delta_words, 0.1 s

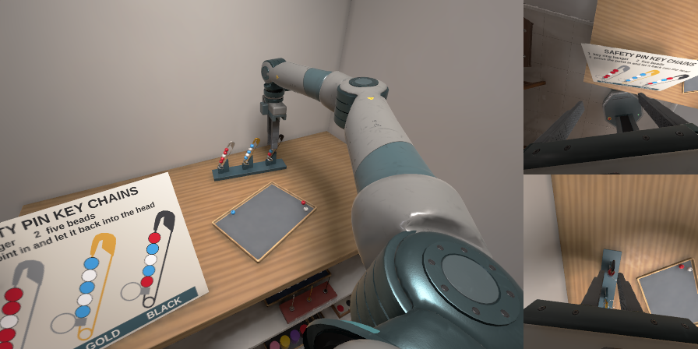R 41 467 815, 0 100 0, 28 0 -96, 31. L -404 230 151, 0 100 0, 67 0 74, 128. Base. Head -48 37. Camera 1402, 0 60 80, 100 0 0

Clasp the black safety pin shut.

R up 46 open 29 L right 0 tipaway 0 B500500500
